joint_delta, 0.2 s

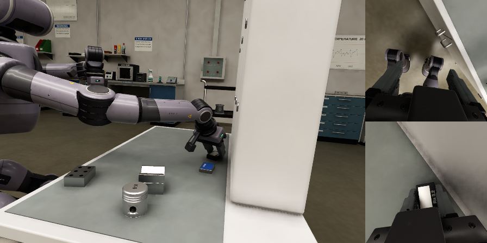R joints 71 42 -64 41 91 -53 -32, 682 -429 661, 60 24 -77, 36 -93 -1, 39. L joints 95 -1 -78 94 -84 102 -84, 337 -57 784, 0 0 -100, 0 -100 0, 94. Torso joints 124. Camera 170 -989 906, 53 83 -18, 85 -53 5

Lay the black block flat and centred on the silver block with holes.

R497579493629505484542461 L500500500501500500501500
